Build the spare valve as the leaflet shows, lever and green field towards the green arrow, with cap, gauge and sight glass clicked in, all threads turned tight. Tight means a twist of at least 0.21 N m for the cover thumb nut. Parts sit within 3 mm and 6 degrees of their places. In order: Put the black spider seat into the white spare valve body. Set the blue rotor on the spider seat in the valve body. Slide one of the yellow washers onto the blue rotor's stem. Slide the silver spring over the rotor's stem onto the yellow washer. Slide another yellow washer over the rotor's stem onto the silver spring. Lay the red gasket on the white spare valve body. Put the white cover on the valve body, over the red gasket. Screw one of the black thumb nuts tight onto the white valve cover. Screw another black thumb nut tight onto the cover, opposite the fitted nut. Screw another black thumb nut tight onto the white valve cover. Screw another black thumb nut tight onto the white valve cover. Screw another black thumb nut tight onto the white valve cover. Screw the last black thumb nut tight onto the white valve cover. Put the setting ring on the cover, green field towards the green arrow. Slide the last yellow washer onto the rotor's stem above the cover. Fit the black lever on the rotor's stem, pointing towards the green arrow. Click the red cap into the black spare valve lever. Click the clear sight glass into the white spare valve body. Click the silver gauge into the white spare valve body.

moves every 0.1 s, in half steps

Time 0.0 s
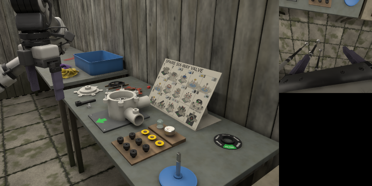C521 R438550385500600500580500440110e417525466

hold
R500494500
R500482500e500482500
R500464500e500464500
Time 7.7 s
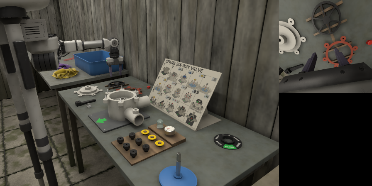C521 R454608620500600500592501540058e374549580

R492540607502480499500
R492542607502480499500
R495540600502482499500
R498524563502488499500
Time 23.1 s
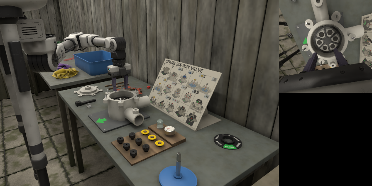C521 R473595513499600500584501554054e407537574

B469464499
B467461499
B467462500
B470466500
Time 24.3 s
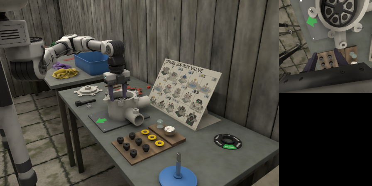C521 R474595481499600500584501554054e408537542

hold
R524504463500506500486
R549506427500512500500
R563508404500518500500
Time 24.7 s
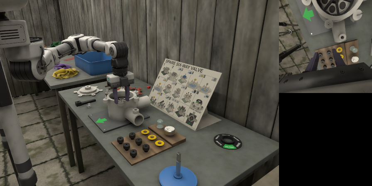C521 R480596471499600500587501549040e417537540

R562508406500516500500
R560506409499516498500
R560506409499516498500
R562508406499516498500
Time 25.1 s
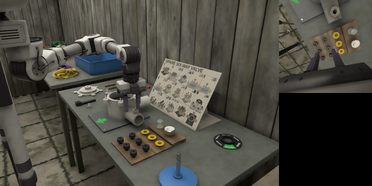C521 R492597452499600500592501539040e441537529

R562508406500516500500e594510432
R562508406500516500500
R560508407499518498500
R560508407499518498500
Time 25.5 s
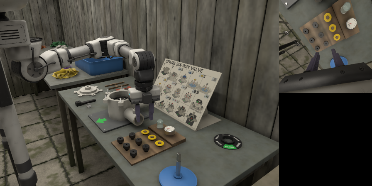C521 R503599436499600501596500529040e459538514

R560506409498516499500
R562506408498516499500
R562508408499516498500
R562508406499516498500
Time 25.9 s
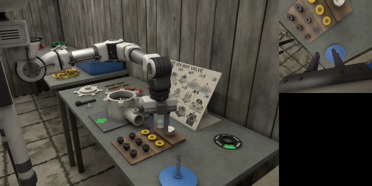C521 R517600414500600500599500516040e472539496

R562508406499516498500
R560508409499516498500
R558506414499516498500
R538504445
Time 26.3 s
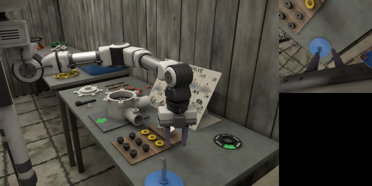C521 R529602396500600500600500505040e480541475

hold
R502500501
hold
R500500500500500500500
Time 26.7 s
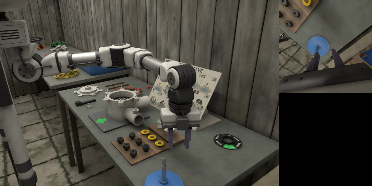C521 R530602395500600500600500505040e481541471

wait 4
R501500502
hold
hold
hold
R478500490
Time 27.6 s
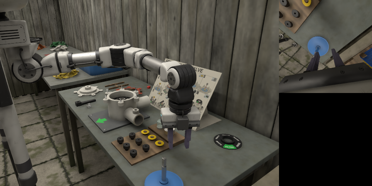C521 R530602396500600500600500505040e481541472

R454500480
R440500474
R444500475
R464500484
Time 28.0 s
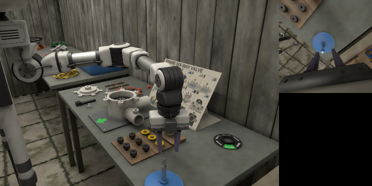C521 R521602392501600500600500505040e481541473

hold
hold
hold
hold
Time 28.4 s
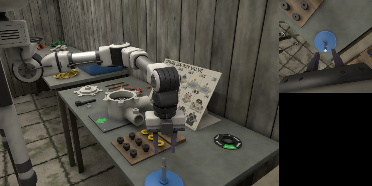C521 R518602390500600500600500505040e481540473

R499500498
hold
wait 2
R500504500501472502500e501510498
R499508498501442502500
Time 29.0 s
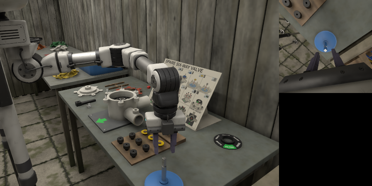C521 R518602390500600500599500511040e481541472

R499510496500428500500
R499514496500432500500
R499536498500456500500
R500558500500482500500
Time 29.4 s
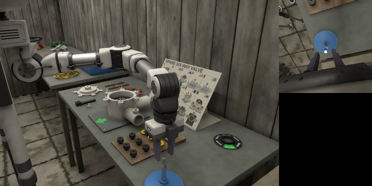C521 R518606389500600500585500552040e481543472

R500550500500496500500
R500526500500500500460
R502508499
hold
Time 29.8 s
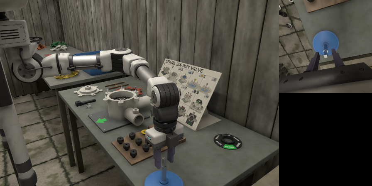C521 R518613389500600500584500554036e481546471

R500500500
hold
hold
hold
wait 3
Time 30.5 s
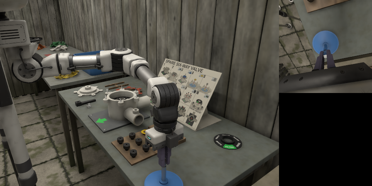C521 R518613389500600500585500553010e481546472

R497470511
R491442526
R481432556
R470442582
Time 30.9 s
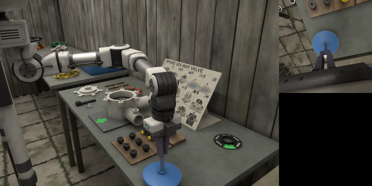C521 R516604395500600500585500553010e480541477

R467450600
R464452603
R462454603
R464456603
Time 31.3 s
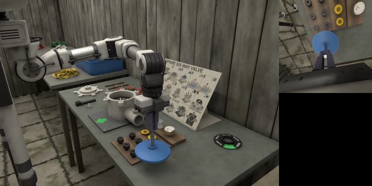C521 R510596413500600500584500554010e471536497

R465456605e439482587
R465456605e434488585
R465456605
R464456603
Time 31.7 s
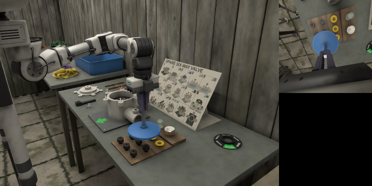C521 R502586436500600500585500553010e458533515

R464454603502498499500
R464454603
R464456603
R464456603
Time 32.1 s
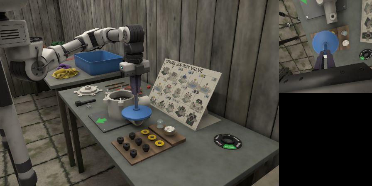C521 R494577457500600500584500554010e440529528

R466456602e405478545
R466456602e397466539
R465464605e401476532
R463474607e402494529
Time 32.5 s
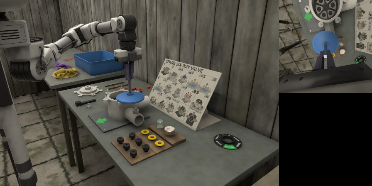C521 R487568478500600500584500554010e420525537

R462488610e398484520
R462496610e398486516
R462498610e408502513
R464502609e417514510
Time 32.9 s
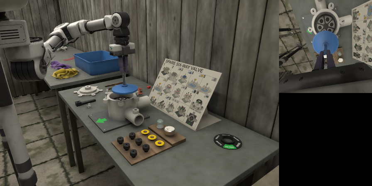C521 R479567501500600500584500554010e400524541

R468514602e421494501
R470530586e434492497
R481548554
R492560523
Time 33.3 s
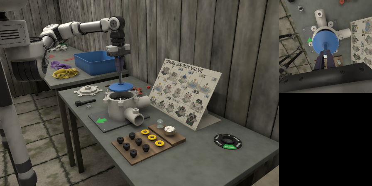C521 R473571517500600500584500554010e387525541

R499548504
R500526500
hold
hold
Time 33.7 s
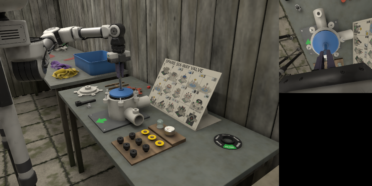C521 R473579519500600500584500554010e386528542

hold
hold
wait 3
R500504500
R500508500
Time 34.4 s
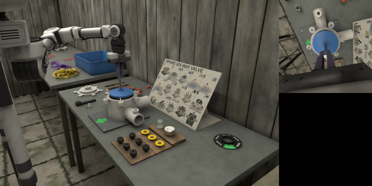C521 R473580519500600500584500554010e387528542

R500512500
R500514500
R498518501
R498520501
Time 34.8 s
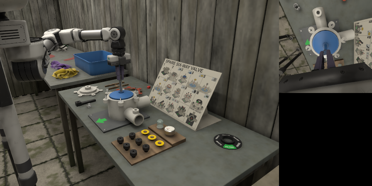C521 R473584519500600500584500554010e386530542

R500526500
R502532499498498501500
R499530498
R500522500500500500500
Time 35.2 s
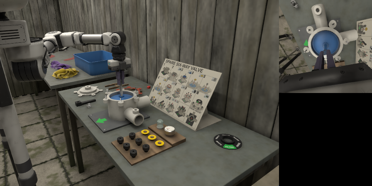C521 R473590518500600500584501555010e386533543

R500510500
hold
hold
R500502500500500500515
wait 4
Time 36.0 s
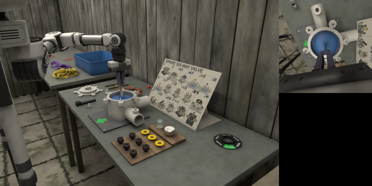C521 R473590518500600500584500554010e386533543

hold
hold
hold
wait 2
R500470500
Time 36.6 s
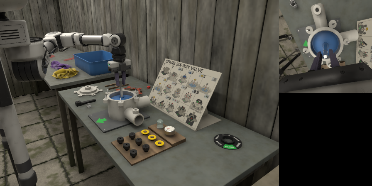C521 R473591518500600500584500554025e386534543

R499440498500500500527
R504424493
R511436480
R529472450
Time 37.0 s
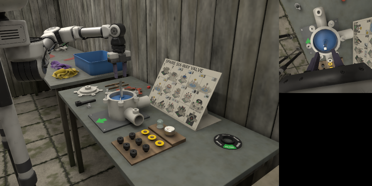C521 R474578517500600500584500555046e388527542

R545512422
R555538406
R555546406
R554550409
